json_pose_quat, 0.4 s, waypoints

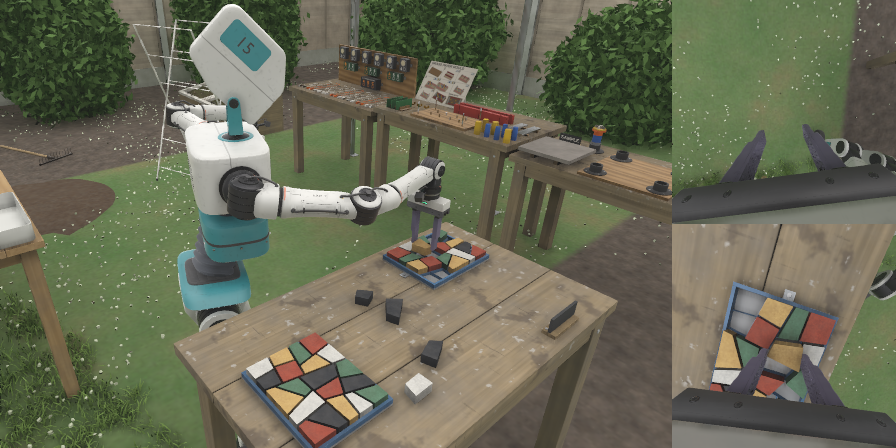R 627 -169 71, 0 0 -100, -50 87 0, 61. L 222 625 70, 1 0 -100, 49 -87 0, 68. Base. Camera -124 -1388 873, 30 83 -47, 94 -34 1
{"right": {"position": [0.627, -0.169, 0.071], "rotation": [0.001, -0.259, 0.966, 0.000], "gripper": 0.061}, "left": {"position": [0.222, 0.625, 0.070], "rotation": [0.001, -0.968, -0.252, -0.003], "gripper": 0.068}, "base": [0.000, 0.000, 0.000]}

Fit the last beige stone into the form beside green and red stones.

{"right": {"position": [0.628, -0.168, 0.048], "rotation": [0.001, -0.259, 0.966, -0.001], "gripper": 0.051}}
